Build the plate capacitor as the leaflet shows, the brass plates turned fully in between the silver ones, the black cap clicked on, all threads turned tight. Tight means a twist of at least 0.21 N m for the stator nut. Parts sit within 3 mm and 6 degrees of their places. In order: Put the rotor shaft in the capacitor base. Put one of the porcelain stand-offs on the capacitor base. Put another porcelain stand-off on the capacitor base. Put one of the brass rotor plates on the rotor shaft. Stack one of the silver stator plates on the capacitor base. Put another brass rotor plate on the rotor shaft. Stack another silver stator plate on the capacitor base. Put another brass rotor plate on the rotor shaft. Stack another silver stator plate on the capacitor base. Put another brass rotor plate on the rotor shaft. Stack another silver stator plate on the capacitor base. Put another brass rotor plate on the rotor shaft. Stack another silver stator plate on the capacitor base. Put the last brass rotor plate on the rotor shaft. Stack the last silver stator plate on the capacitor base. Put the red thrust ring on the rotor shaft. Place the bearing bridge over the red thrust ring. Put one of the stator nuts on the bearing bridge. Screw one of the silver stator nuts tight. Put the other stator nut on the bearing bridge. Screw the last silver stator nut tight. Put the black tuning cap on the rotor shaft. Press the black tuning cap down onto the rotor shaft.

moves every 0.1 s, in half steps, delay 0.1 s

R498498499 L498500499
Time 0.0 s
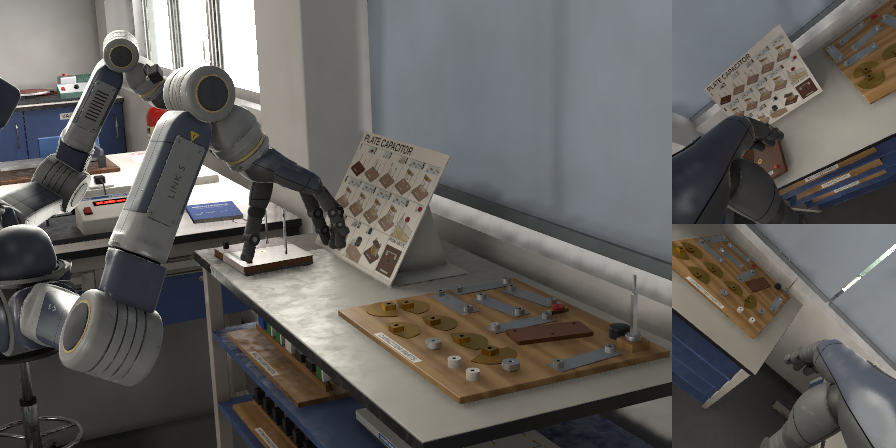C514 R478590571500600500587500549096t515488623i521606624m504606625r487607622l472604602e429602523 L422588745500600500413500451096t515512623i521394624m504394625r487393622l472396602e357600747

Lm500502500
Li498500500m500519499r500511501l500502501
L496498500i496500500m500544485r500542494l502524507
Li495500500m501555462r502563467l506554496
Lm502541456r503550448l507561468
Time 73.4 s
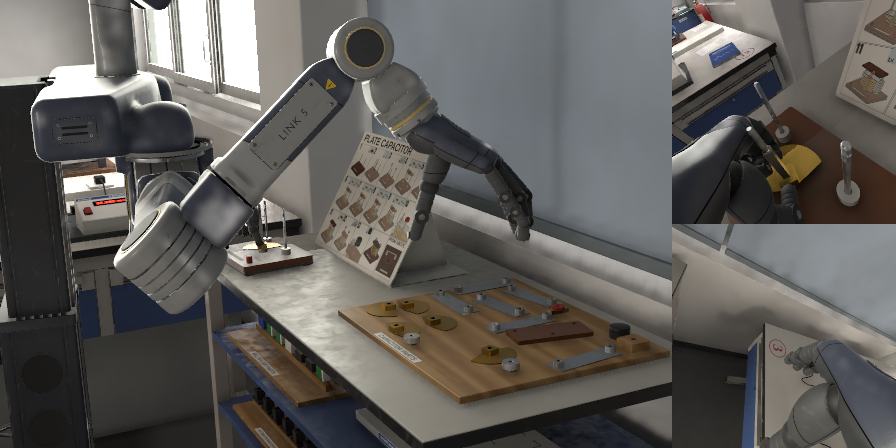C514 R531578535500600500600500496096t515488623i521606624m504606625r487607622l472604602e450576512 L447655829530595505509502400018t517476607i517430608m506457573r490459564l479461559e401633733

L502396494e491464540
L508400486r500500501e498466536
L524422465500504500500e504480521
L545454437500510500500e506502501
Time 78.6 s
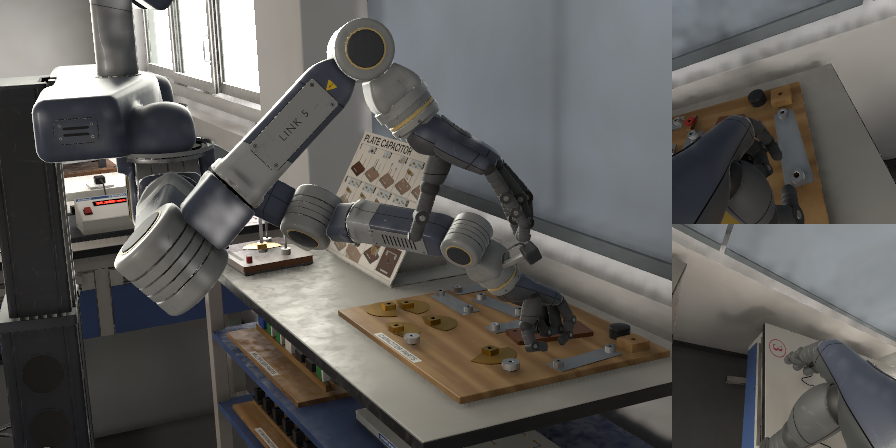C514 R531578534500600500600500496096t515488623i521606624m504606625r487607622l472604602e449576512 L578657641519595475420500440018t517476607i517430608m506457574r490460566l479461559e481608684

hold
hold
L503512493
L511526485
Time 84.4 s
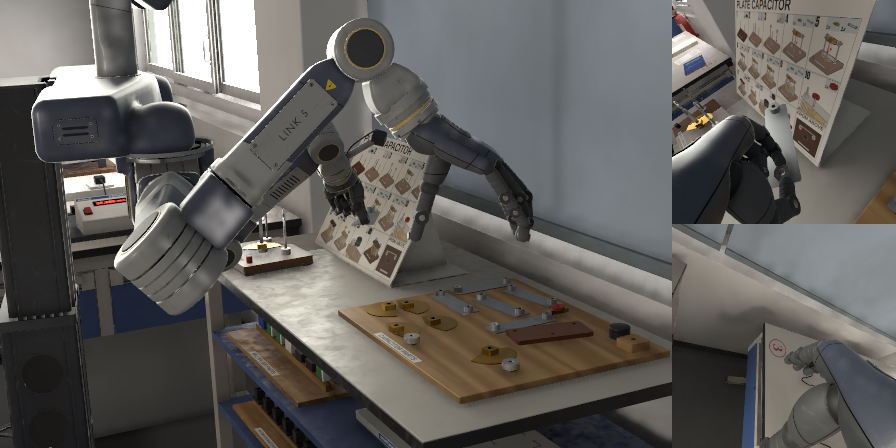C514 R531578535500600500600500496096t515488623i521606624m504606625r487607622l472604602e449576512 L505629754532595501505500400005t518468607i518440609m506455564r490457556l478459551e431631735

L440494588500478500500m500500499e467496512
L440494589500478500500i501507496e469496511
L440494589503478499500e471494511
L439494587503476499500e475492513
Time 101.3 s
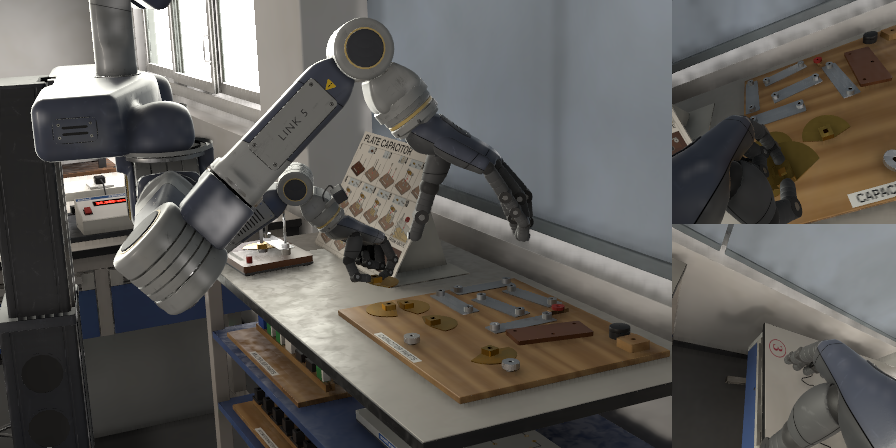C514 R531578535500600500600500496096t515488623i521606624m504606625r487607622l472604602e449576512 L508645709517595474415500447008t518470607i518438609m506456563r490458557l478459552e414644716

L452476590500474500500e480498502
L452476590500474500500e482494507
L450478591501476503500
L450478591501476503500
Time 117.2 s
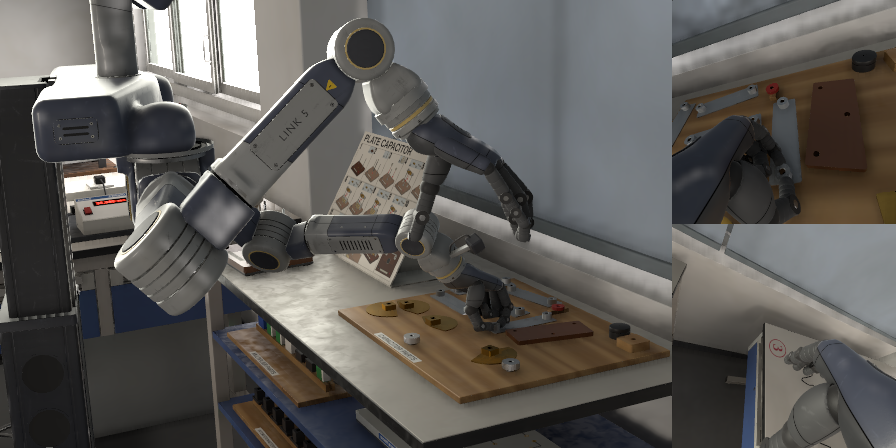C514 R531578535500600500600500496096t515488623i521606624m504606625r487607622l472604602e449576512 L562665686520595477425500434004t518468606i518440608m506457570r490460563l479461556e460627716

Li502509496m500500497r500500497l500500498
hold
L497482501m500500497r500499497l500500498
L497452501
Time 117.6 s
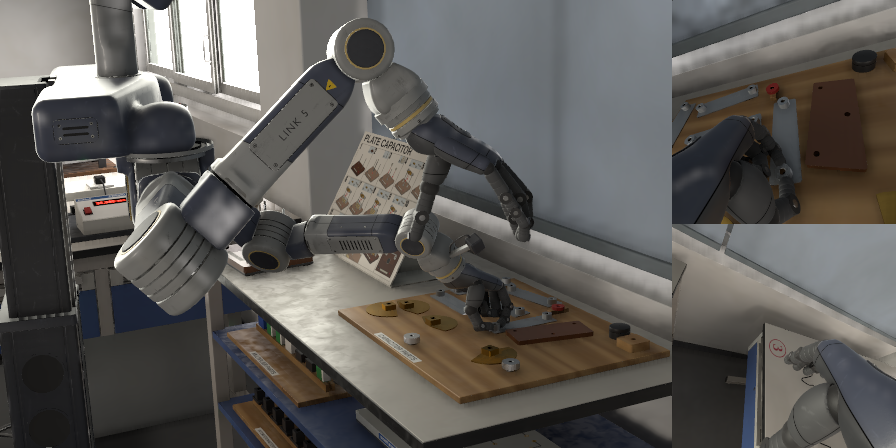C514 R531578535500600500600500496096t515488623i521606624m504606625r487607622l472604602e449576512 L561665686520595477425500434004t518468606i519440608m506457567r490460559l479461554e460627717

L499422502e520472513
L499400502m500499498r500499499l500499499e529462515
L497390501e532458512
L497388501e535456509
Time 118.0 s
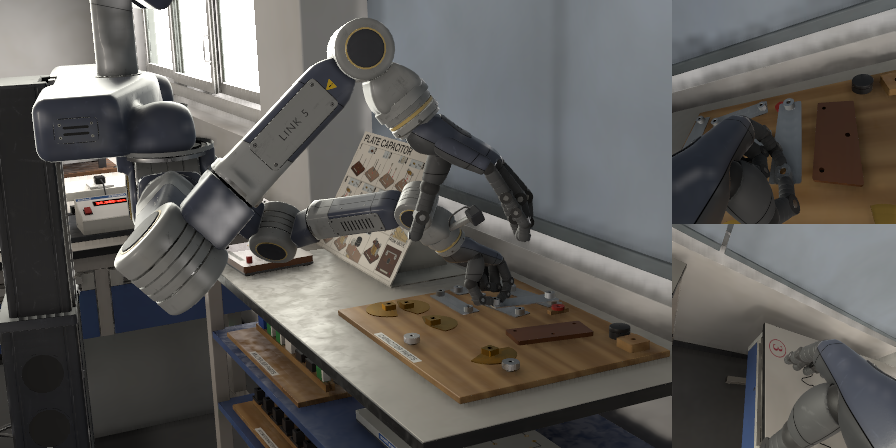C514 R531578535500600500600500496096t515488623i521606624m504606625r487607622l472604602e449576512 L562650687521595477425500434004t518468606i519440609m506456564r490459557l479460552e464622719

L497396501m500499499r499499499l500499499e534456506
L498414499e530458502
L497442501
L497474503
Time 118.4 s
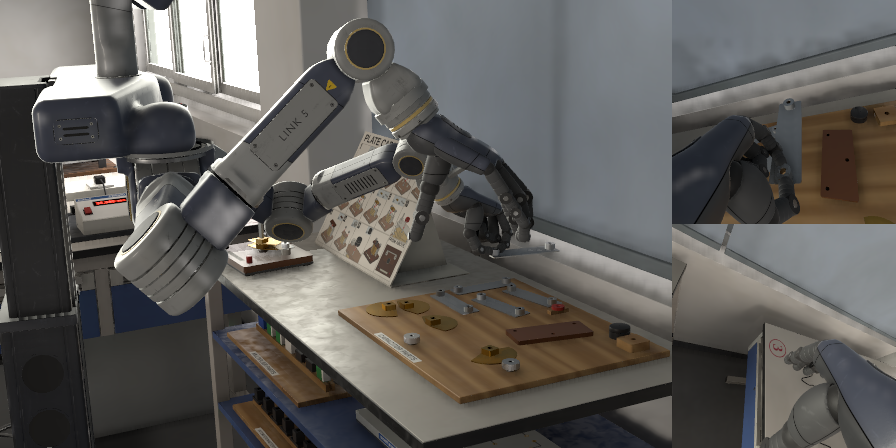C514 R531578535500600500600500496096t515488623i521606624m504606625r487607622l472604602e449576512 L561628686520595477425500434005t517468606i519440609m506455562r490458556l478459551e471613720

L497494501
hold
hold
B499496504
B498485515
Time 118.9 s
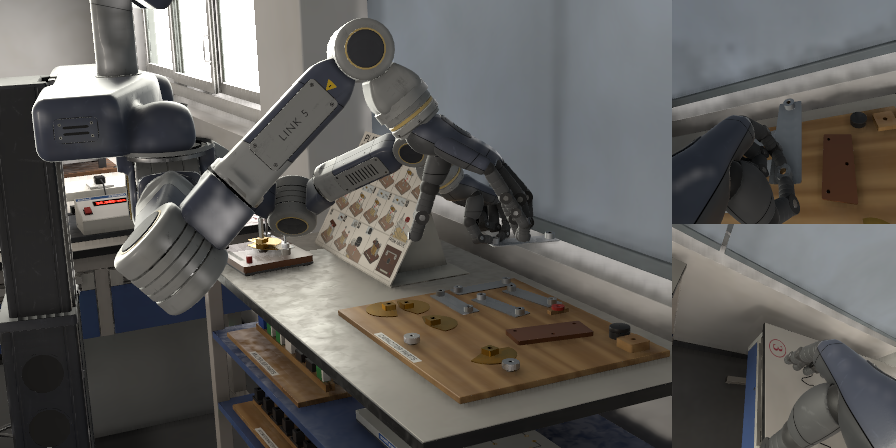C514 R531578535500600500600500496096t515488623i521606624m504606625r487607622l472604602e449576512 L561625686520595477425500434005t517468606i519440609m506455562r490458556l478459551e472611720

B496471529
B495460541
B494455546
B494456543
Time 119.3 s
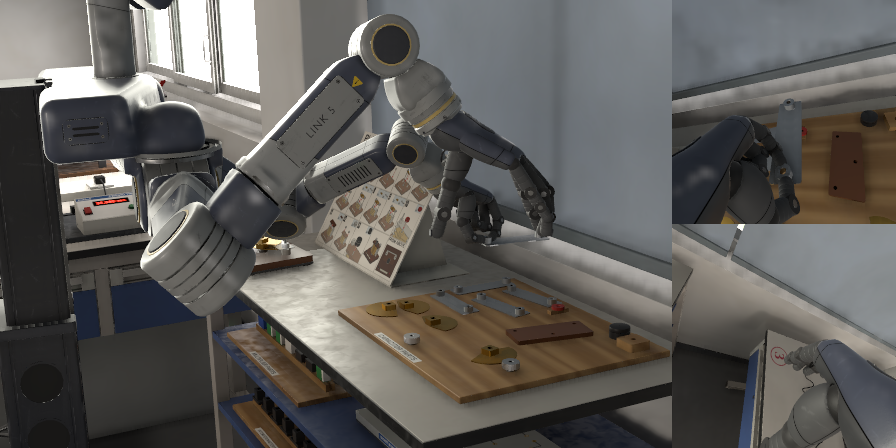C514 R539578535500600500600500504096t515488623i521606624m504606625r487607622l472604602e460576504 L557625689522595478431500428005t517468606i519440609m506455562r490458556l478459551e465611714

B495465535
B497479522
hold
hold
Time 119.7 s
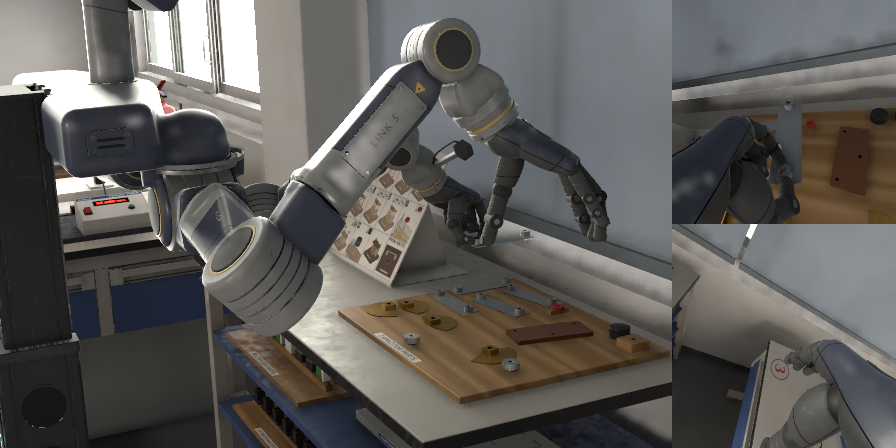C514 R551579531500600501599500514096t515488623i521606624m504606625r487607622l472604602e475576495 L553625686524595482438500421005t517468606i519440609m506455562r490458556l478459551e458611705

hold
hold
hold
hold
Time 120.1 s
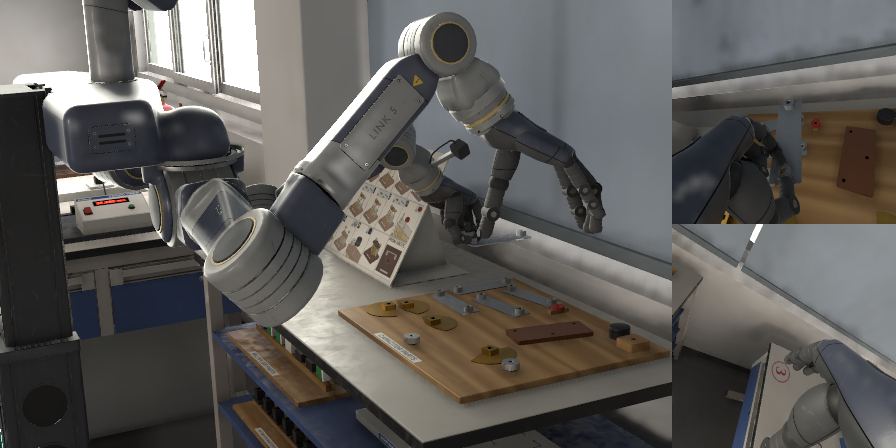C514 R550578534500600500599500514096t515488623i521606624m504606625r487607622l472604602e475576496 L552625689524595481439500421005t517468606i519440609m506455562r490458556l478459551e458611705

hold
hold
hold
hold
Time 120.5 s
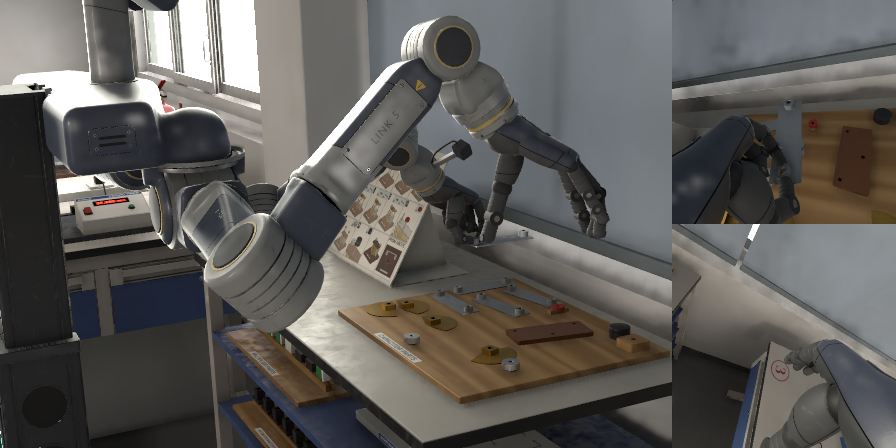C514 R551578533500600500599500514096t515488623i521606624m504606625r487607622l472604602e475576496 L553625688524595481438500421005t517468606i519440609m506455562r490458556l478459551e458611705

L481498524500492500500
L462498549500484500500
L447498573498478499500
L437500584499474497500e455518528
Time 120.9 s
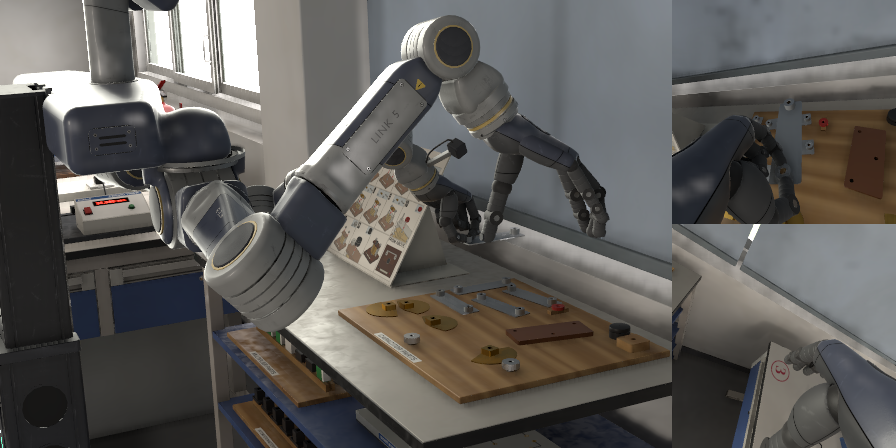C514 R551578533500600500599500514096t515488623i521606624m504606625r487607622l472604602e475576496 L549625693525595483443500418005t517468606i519440609m506455562r490458556l478459551e455613707

L435500590501472498500
L436500588500472500500
L437498586500472500500
L437498586500472500500e459508519
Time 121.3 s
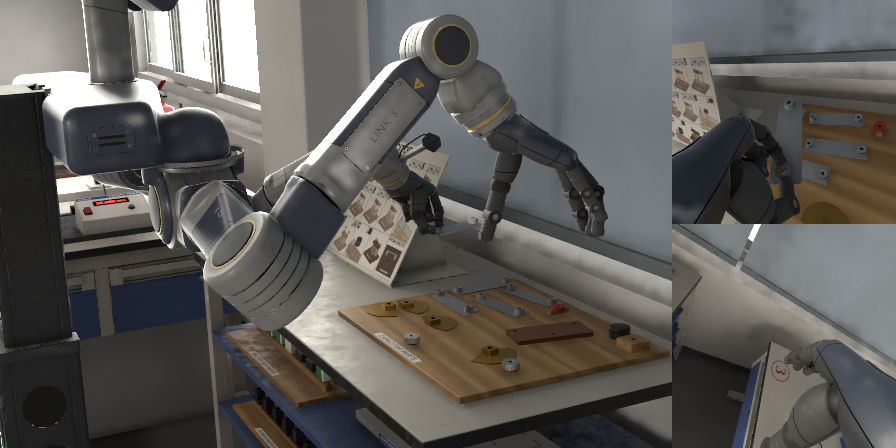C514 R551578533500600500599500514096t515488623i521606624m504606625r487607622l472604602e475576496 L536625712530595488461500408005t517468606i519440609m506455562r490458556l478459551e445617712

L436498588500472500500e459506519
L436500588500472500500t502493497i501509495r500499500e461506516
L436500588500472500500e463506515
L436500588500472500500e464504513
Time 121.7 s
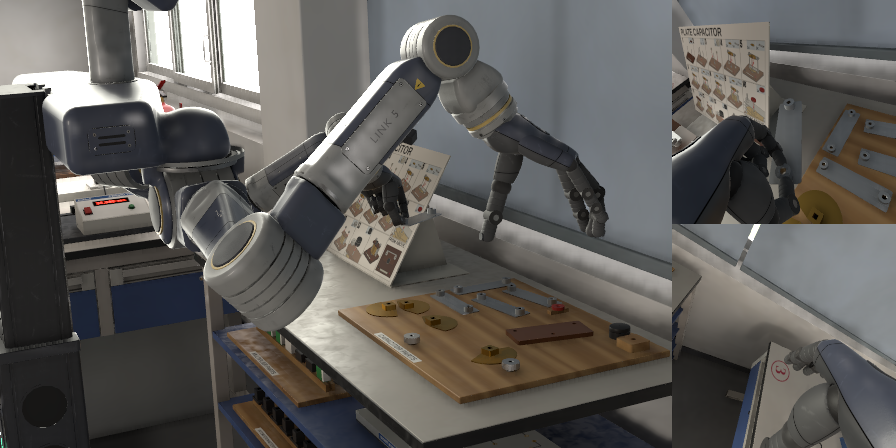C514 R551578533500600500599500514096t515488623i521606624m504606625r487607622l472604602e475576496 L523625732532595494482500402005t518468606i519440609m506455562r490458556l478459551e435619716

L436500588500472500500e467502512
L437498586500472500500e469500511
L437500586501472498500e471498511
L437500586501472498500
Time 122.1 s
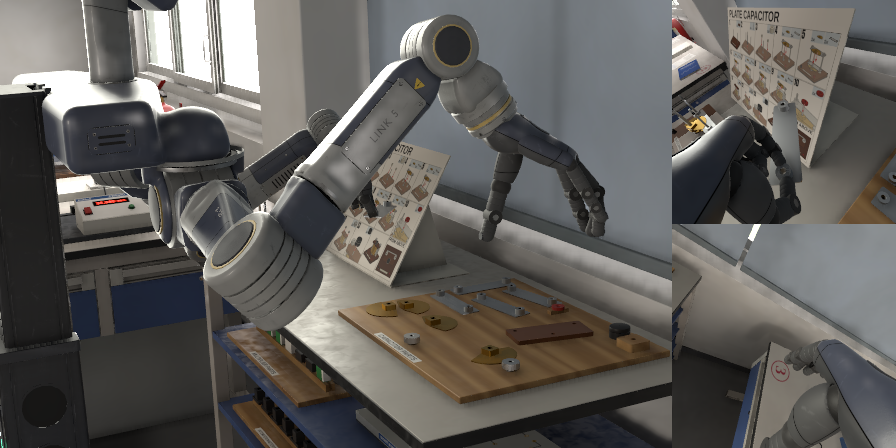C514 R551578533500600500599500514096t515488623i521606624m504606625r487607622l472604602e475576496 L509625751533595500503499400005t519468607i518440608m506455562r490457556l478459551e428620719

L437498586500472500500
L439498587500472500500
L439498587503472499500e480488515
L437500586503472499500e482484516
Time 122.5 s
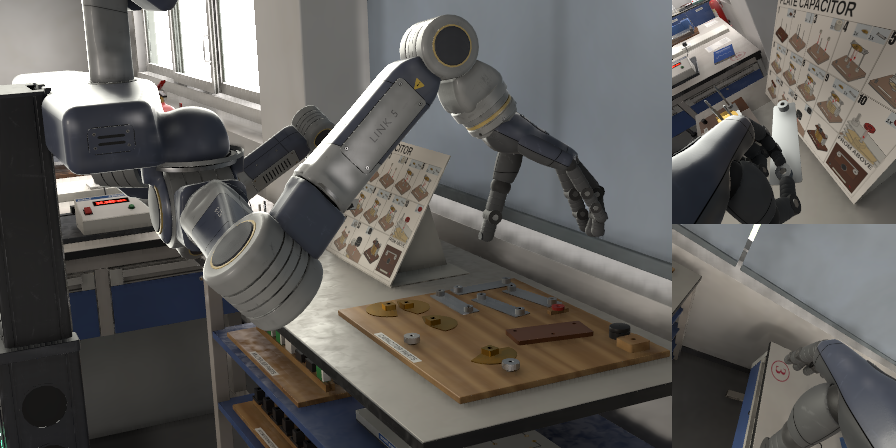C514 R551578533500600500599500514096t515488623i521606624m504606625r487607622l472604602e475576496 L496625771532594507524499403005t519468607i518441608m506455562r490457556l478459551e422619721

L437500586500472500500e487482516
L437498586501472498500e491478516
L437498586501470498500e493476517
L437498586503470499500e497472518
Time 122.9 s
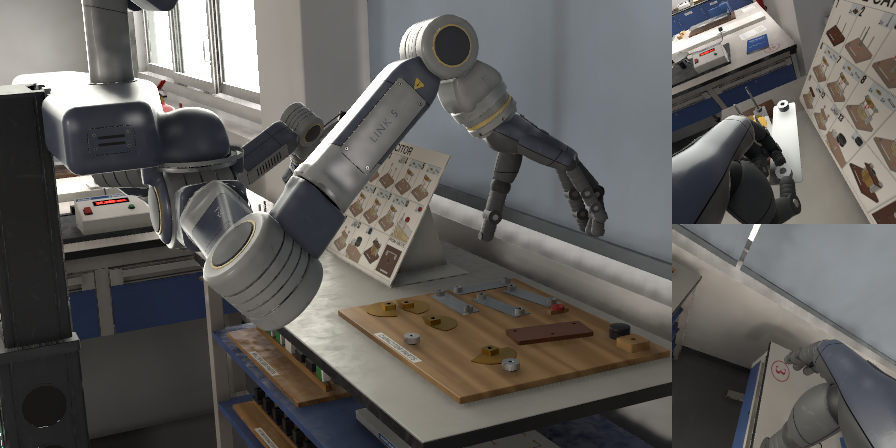C514 R551578533500600500599500514096t515488623i521606624m504606625r487607622l472604602e475576496 L483625790531594514544499410005t519468607i518441608m506455562r490457556l478459551e419615724

L437500584502470501500
L442502579502470501500
L449506572503472499500
L456512562503476499500
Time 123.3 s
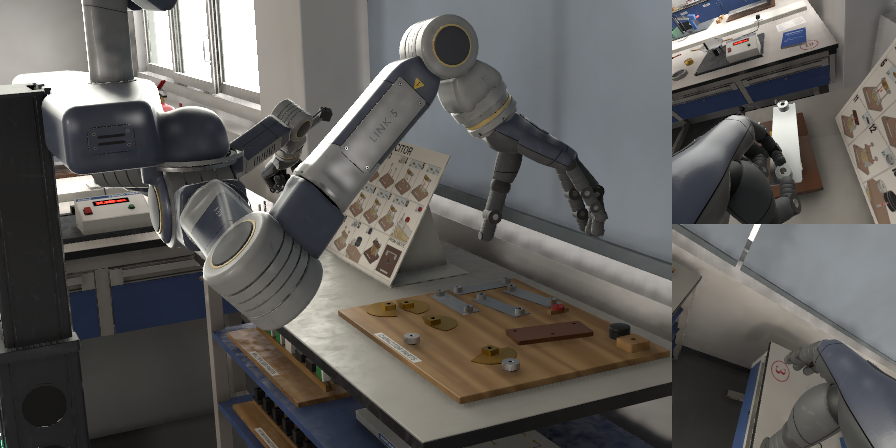C514 R551578533500600500599500514096t515488623i521606624m504606625r487607622l472604602e475576496 L469625810527594521563499422005t519468607i518441608m506455562r490457556l478459551e419608728

L468526545
L477536529502496501500t500493497
L486528513
hold
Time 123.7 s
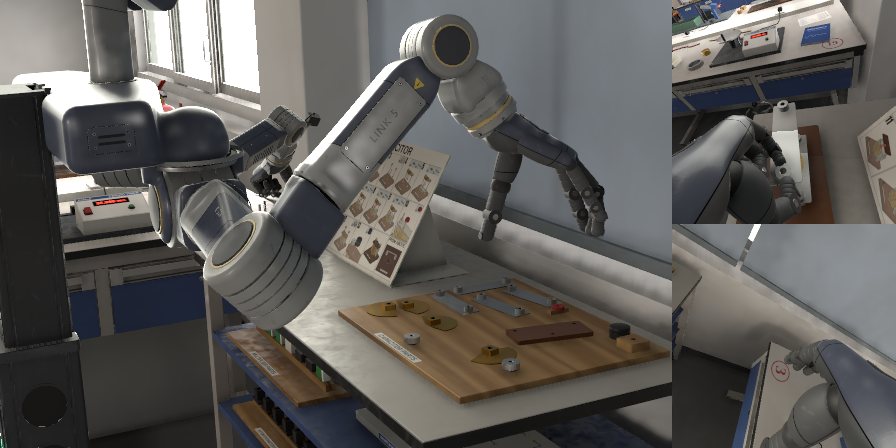C514 R551578533500600500599500514096t515488623i521606624m504606625r487607622l472604602e475576496 L462631821525594524571499430005t519468607i518441608m506455562r490457556l478459551e421605730

hold
hold
L498498499
hold
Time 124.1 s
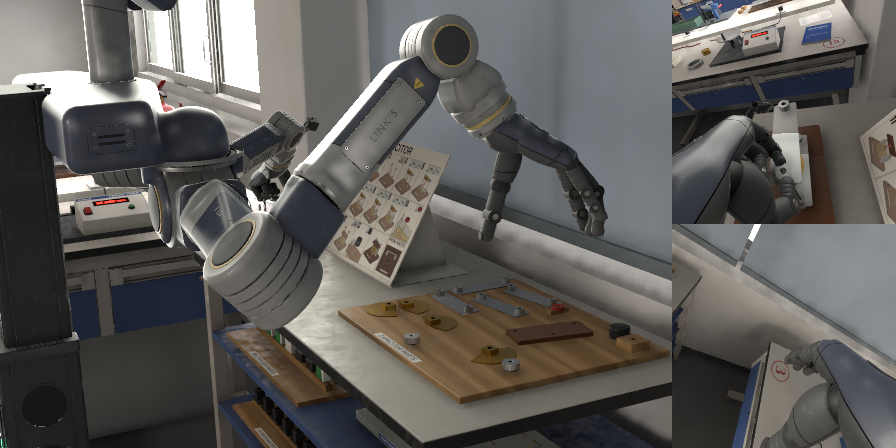C514 R551578533500600500599500514096t515488623i521606624m504606625r487607622l472604602e475576496 L461632821525594525571500430005t518468607i518441608m506455562r490457556l478459551e420605730

L499500497500502500500
L500504496500504500500
L497504497500504500500
L497502497500504500500
L499506497
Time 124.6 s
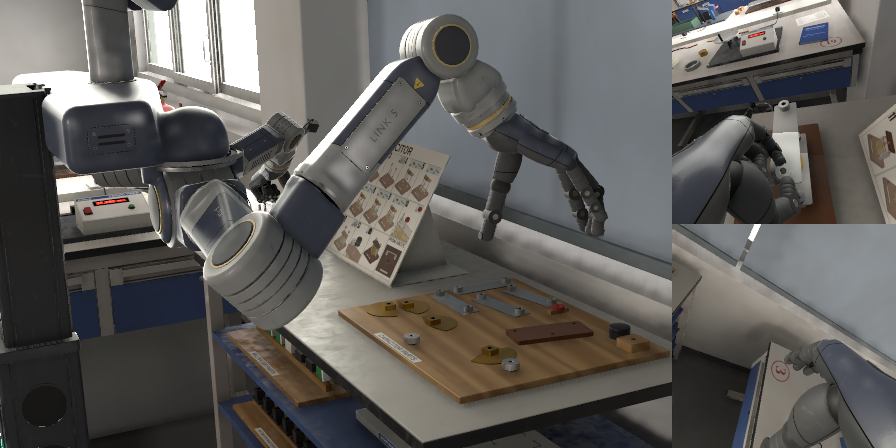C514 R551578533500600500599500514096t515488623i521606624m504606625r487607622l472604602e475576496 L461633821525594524570500428005t518468607i518441608m506455562r490457556l478459551e420606729

L499510497
L498512499
L498510499
hold
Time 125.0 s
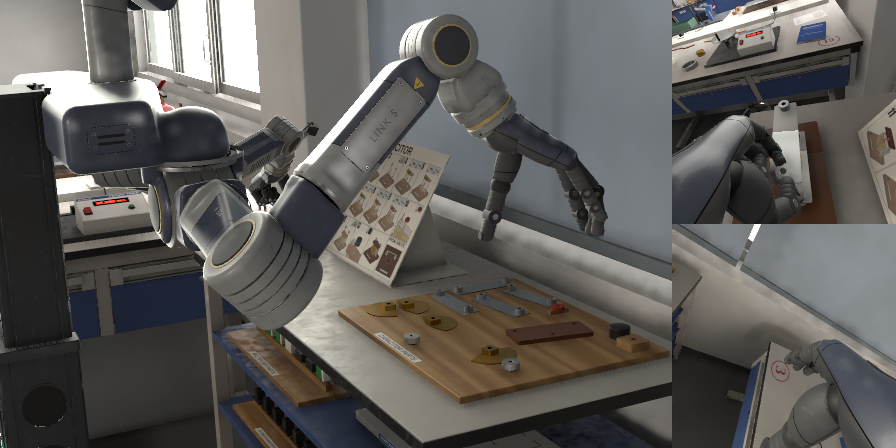C514 R551578533500600500599500514096t515488623i521606624m504606625r487607622l472604602e475576496 L462635821525594524569500428005t518468607i518441608m506455562r490457556l478459551e419607729

hold
L498498499
hold
Lt499493497
hold
L499498497
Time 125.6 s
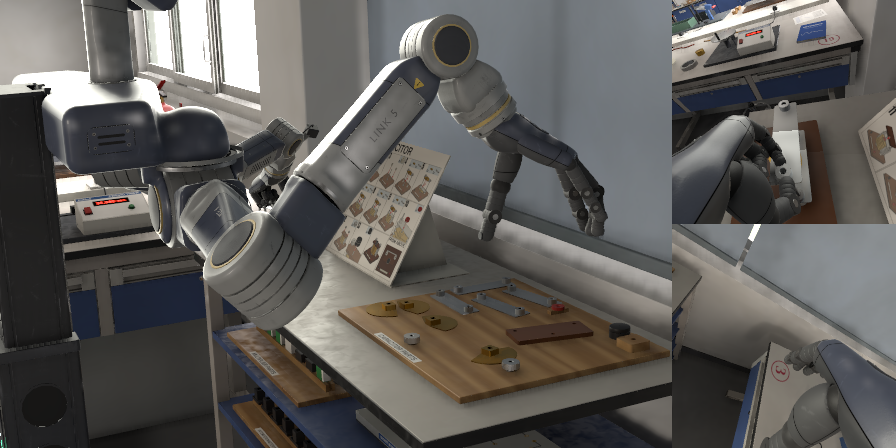C514 R551578533500600500599500514096t515488623i521606624m504606625r487607622l472604602e475576496 L462636821525594524569500428005t518468607i518440608m506455562r490457556l478459551e419608729

L500498496
hold
hold
hold
L499508497503500499500
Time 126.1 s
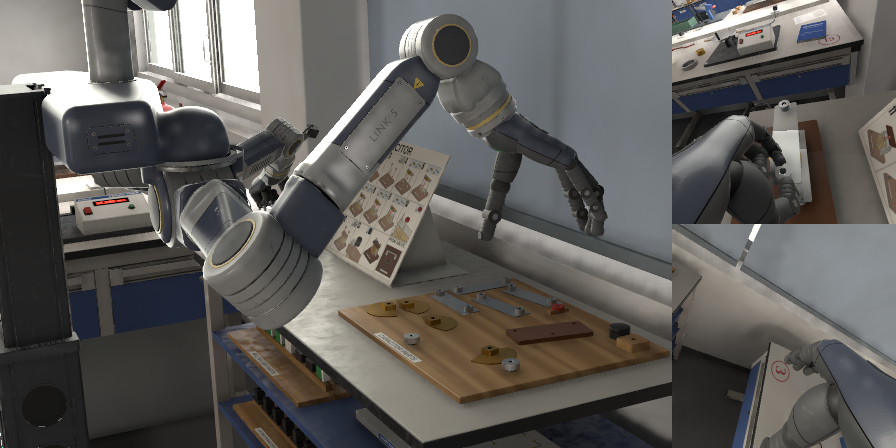C514 R550578534500600500599500514096t515488623i521606624m504606625r487607622l472604602e475576496 L462636821525594524569500428005t518468607i518440608m506455562r490457556l478459551e419608729

L499520497504498500500
L499530497506498501500e494514493
L499538497e494514493
L499544497
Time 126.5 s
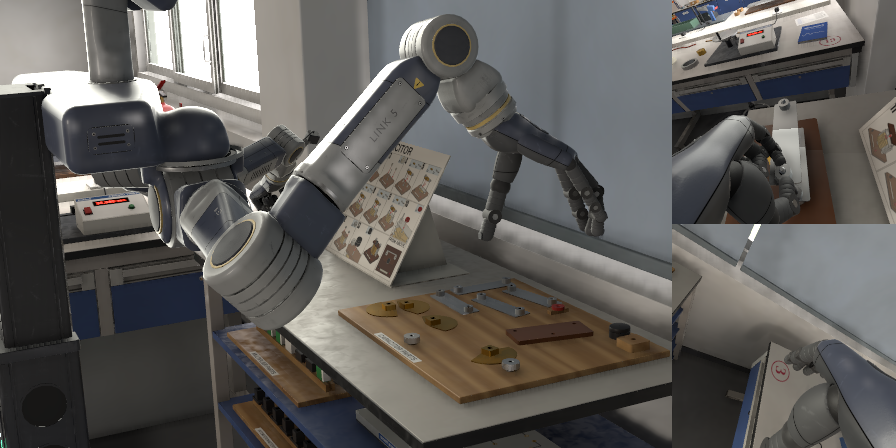C514 R551578533500600500599500514096t515488623i521606624m504606625r487607622l472604602e475576496 L462640821525593527570502428005t518468607i518440608m506455562r490457556l478459551e419610728

L499548497
L500554496
L500568496
L499576497
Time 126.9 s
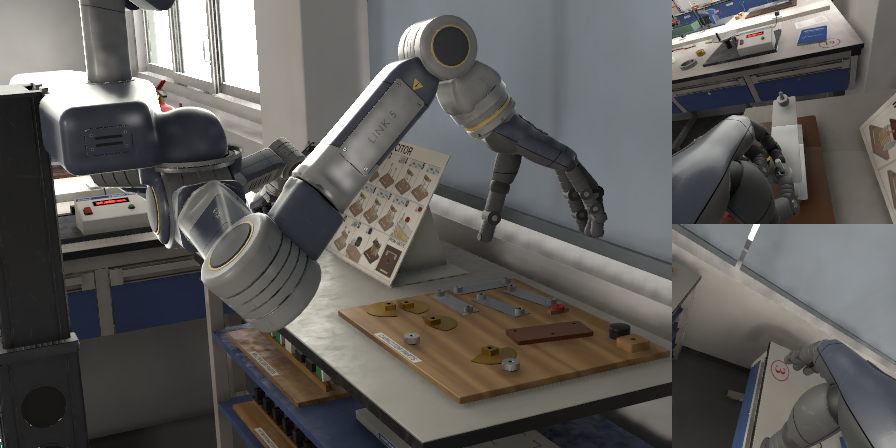C514 R550578532500600500599500514096t515488623i521606624m504606625r487607622l472604602e475576496 L462644821525592530570505428005t518467606i519440606m506455562r490457556l478459551e418612726

L499582497
L497582497
L497582497
hold
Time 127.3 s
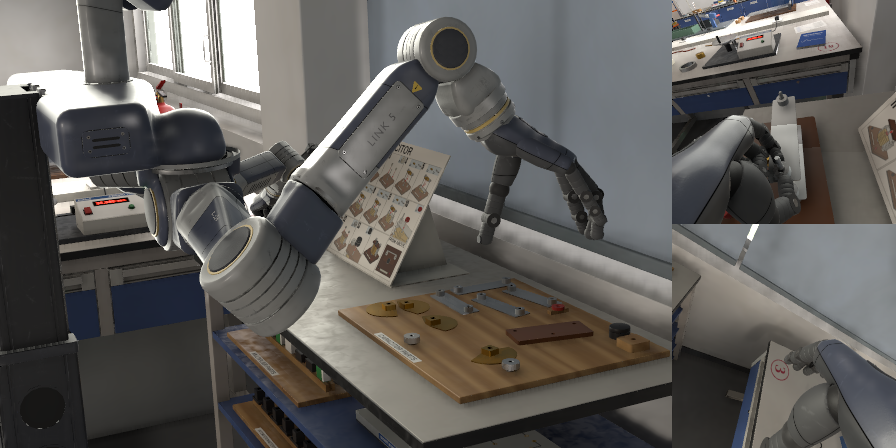C514 R550578531500600501599500514096t515488623i521606624m504606625r487607622l472604602e475576496 L462644821525591532569506428005t518467604i519438605m506455562r490457556l478459551e419612726

hold
L499574497
L499566497
L499560497
L499552497
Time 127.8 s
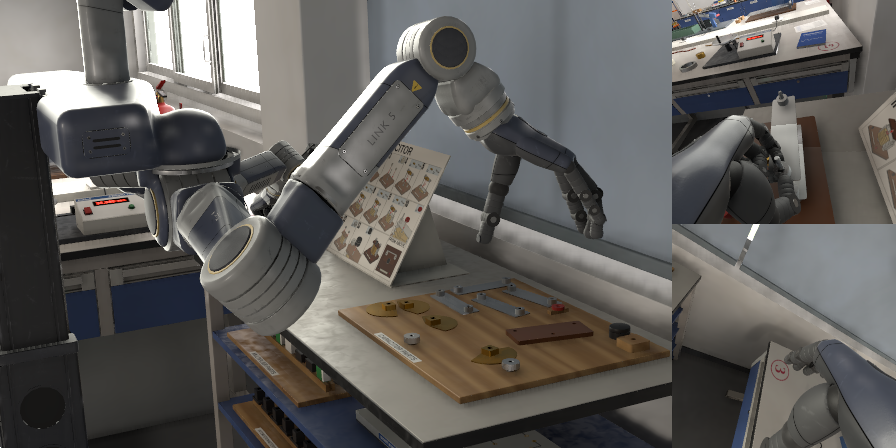C514 R550578532500600500599500514096t515488623i521606624m504606625r487607622l472604602e475576496 L462645821525592531569506428005t518467604i519438604m506455562r490457556l478459551e419612726

L499544497
L499538497
L499532497
L499524497
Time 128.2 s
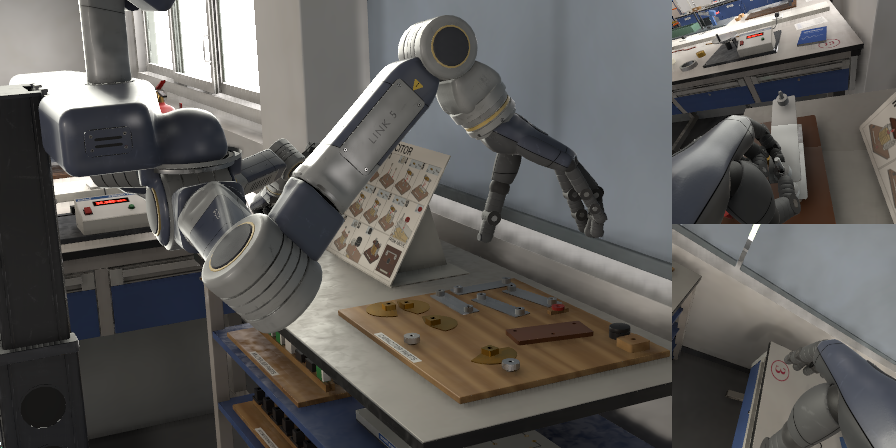C514 R550578533500600500599500514096t515488623i521606624m504606625r487607622l472604602e475576496 L462644821525592530569505428005t518467605i519439605m506455562r490457556l478459551e419612726

L499518497
L499512497
L500504496
L500498496
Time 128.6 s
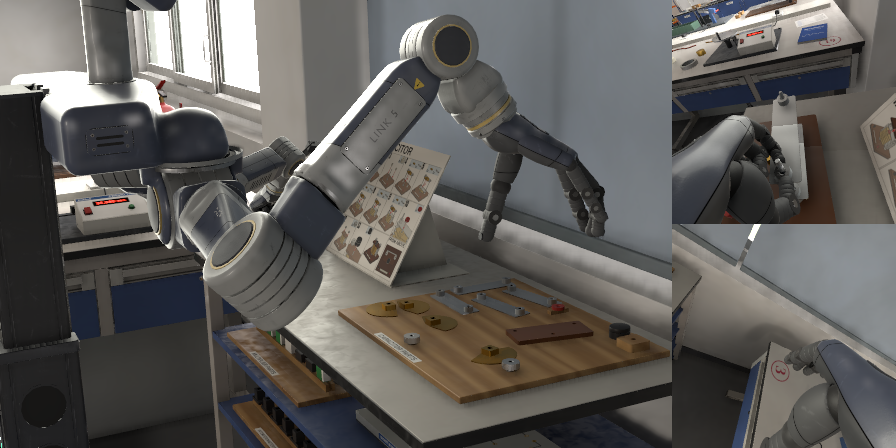C514 R551578533500600500599500514096t515488623i521606624m504606625r487607622l472604602e475576496 L462644821524593528570504428005t518468606i518440607m506455562r490457556l478459551e419612727

L499492497t501493496
L500486496
L500478496
L499480497
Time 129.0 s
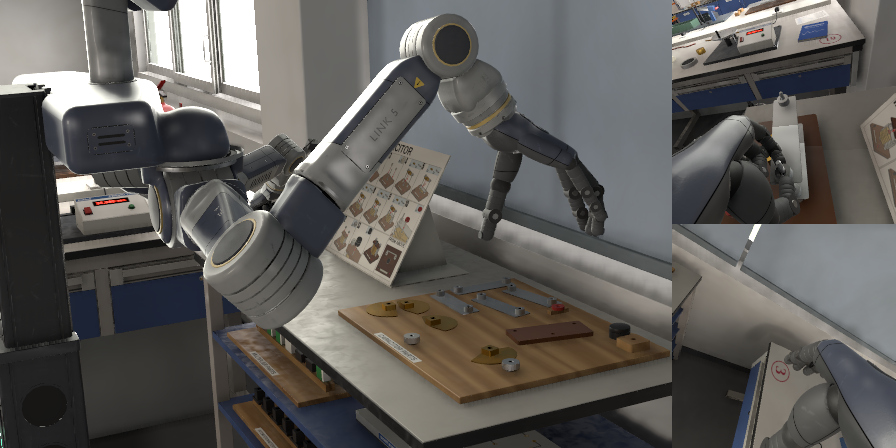C514 R551578534500600500599500514096t515488623i521606624m504606625r487607622l472604602e475576496 L462643821525593527570502428005t518468606i518440608m506455562r490457556l478459551e419612727

L498488499
hold
hold
L499498497497500503500
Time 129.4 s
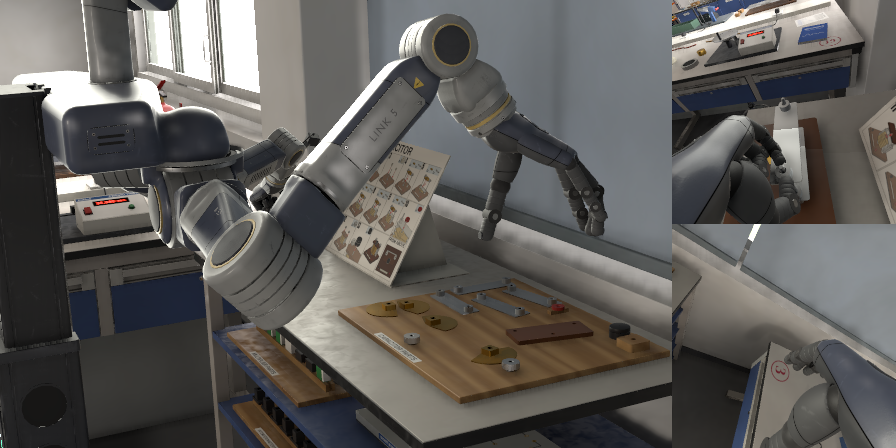C514 R551578533500600500599500514096t515488623i521606624m504606625r487607622l472604602e475576496 L462640821525593527570502428005t518467606i518440608m506455562r490457556l478459551e419611727

L499498497494500504500
L498498499494500504500
L498500499
L498510499496500500500
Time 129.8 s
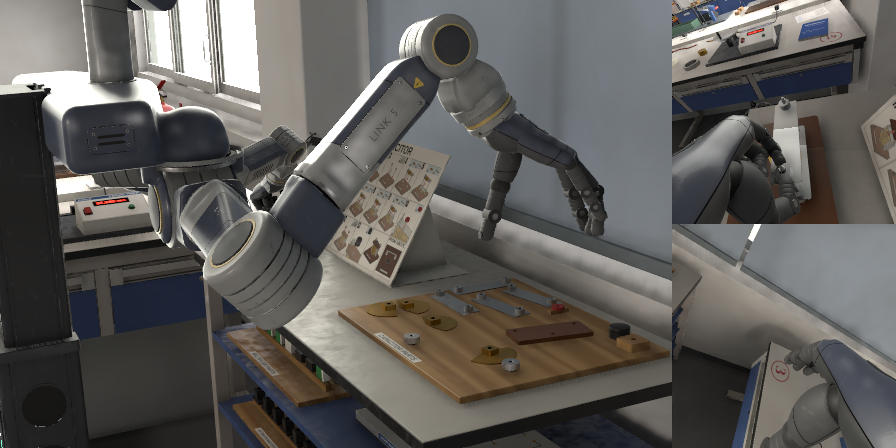C514 R550578533500600500599500514096t515488623i521606624m504606625r487607622l472604602e475576496 L462640820523594524570501428005t518467606i518440608m506455562r490457556l478459551e420609728

L498518499494500498500
L498522499
L498524499e496502498
L498522499
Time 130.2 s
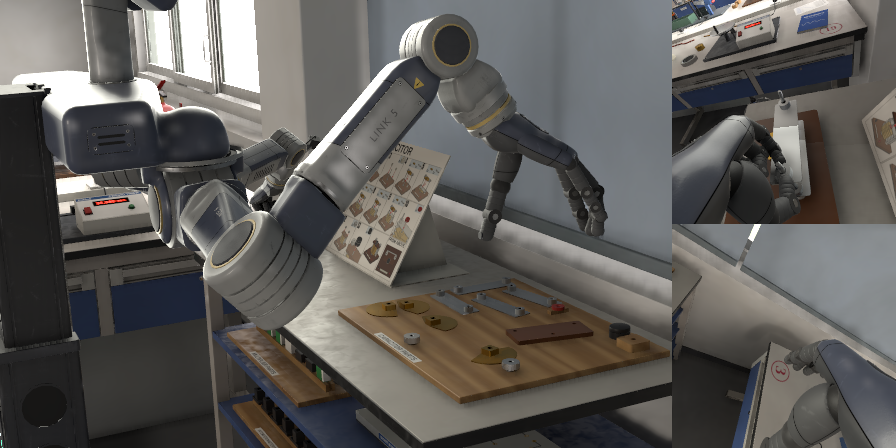C514 R551578533500600500599500514096t515488623i521606624m504606625r487607622l472604602e475576496 L462643820523595521570499428005t518467606i518440608m506455562r490457556l478459551e421608728

L497522497t500494497i502510494
L497522497
L498522499
L498522499
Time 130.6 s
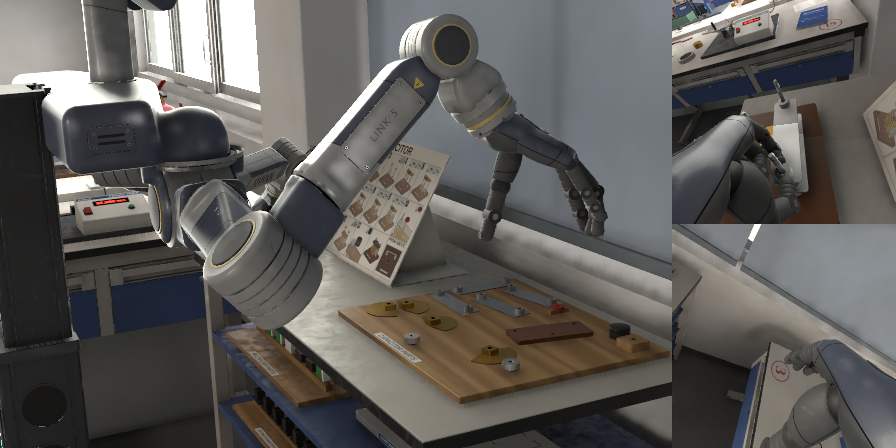C514 R551578533500600500599500514096t515488623i521606624m504606625r487607622l472604602e475576496 L461648820523595521570499428005t518467606i518440608m506455562r490457556l478459551e420610728

L499520497
L499520497
L499518497
L499512497
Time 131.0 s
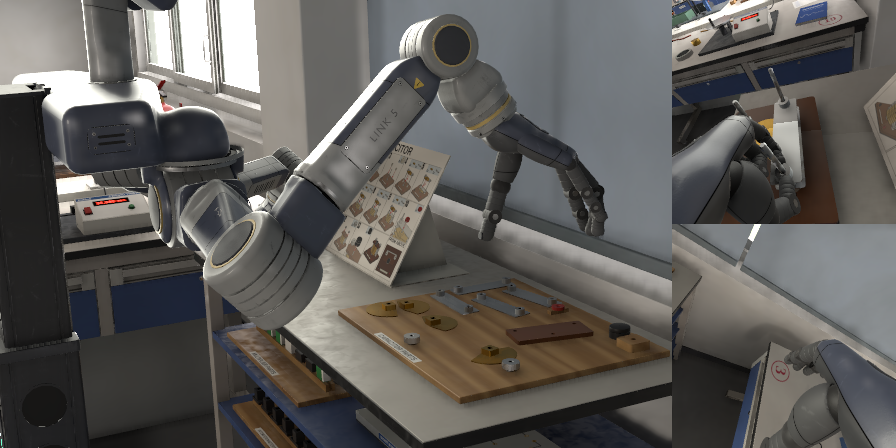C514 R551578533500600500599500514096t515488623i521606624m504606625r487607622l472604602e475576496 L462653820523595521570499428005t518468606i518440608m506455562r490457556l478459551e421611727

hold
hold
hold
Lt500497499i501505498
Lt499500500i500501500
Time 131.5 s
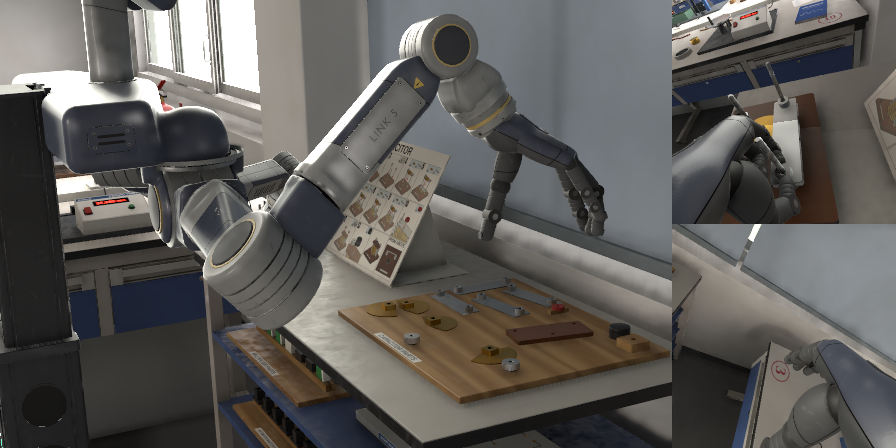C514 R551578533500600500599500514096t515488623i521606624m504606625r487607622l472604602e475576496 L462655821523595521570499428005t518468606i518440608m506455562r490457556l478459551e421611726

L498498499t500502500i500499500
Lt500503500i500497500
Lt500504501i499496500
Lt500507500i499491500m500501503r500501502l500501501
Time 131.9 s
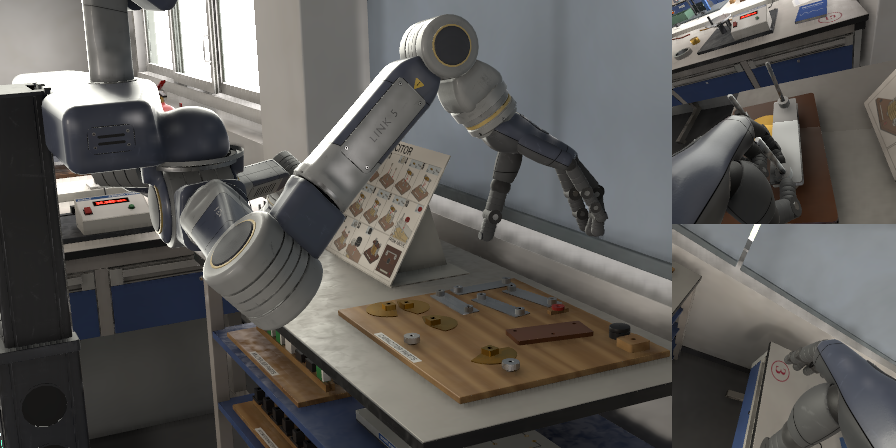C514 R551578533500600500599500514096t515488623i521606624m504606625r487607622l472604602e475576496 L462655820523595521570499428009t518470607i518438608m506455562r490457556l478459551e421611727

Lt499506500m500501506r500501504l501503503
Ll501502505
Lm500500506r500501506
Lm500500506r500501505l500500502
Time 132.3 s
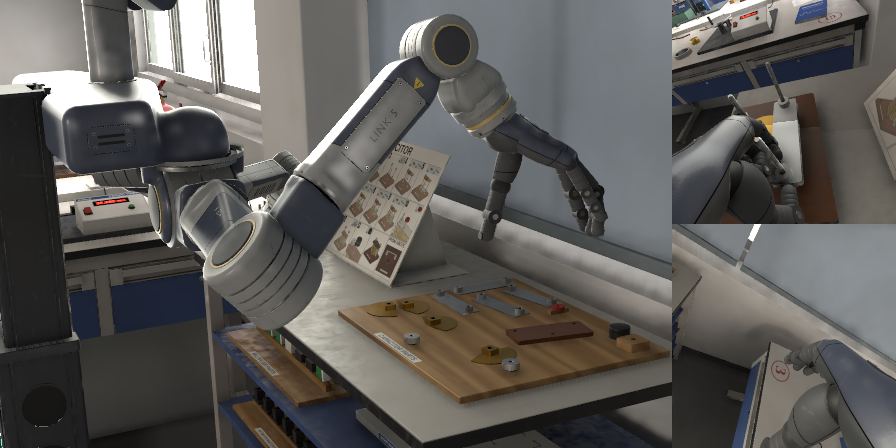C514 R551578533500600500599500514096t515488623i521606624m504606625r487607622l472604602e475576496 L462655821523595521570499428019t517477607i517430608m506456568r490458560l479461555e421611727

Lr500501505l500499503
L499496497r500500502
L499480497m500500501r500500502l500500502
L496454498l500500501
